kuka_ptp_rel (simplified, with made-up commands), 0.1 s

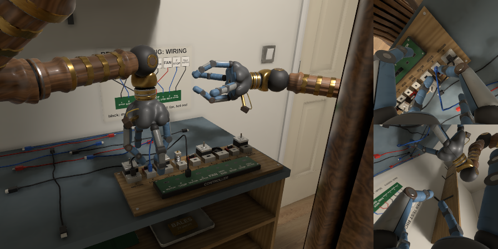R joints 87 45 -113 114 127 -36 -86, 583 -61 253, 33 94 0, 0 0 100, 24, tips 0 -22 179, 146 0 158, 0 22 179, -144 0 159. L joints 55 59 -107 120 58 -93 -21, 494 152 65, -6 0 -100, 0 100 0, 25, tips 0 22 179, 85 0 179, 0 -22 179, -116 0 177. Torso joints 484. Base. Camera -176 386 451, 82 -44 -37, -47 -88 1

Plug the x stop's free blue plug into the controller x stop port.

L: PTP_REL {A1 0.31, A2 0.55, A3 0.62, A4 1.96, A5 -0.32, A6 -0.70, A7 1.05}
L: GRIP(25.1)
L: SET_ring({ring_x 2.8, ring_y 0.0, ring_z 0.9})
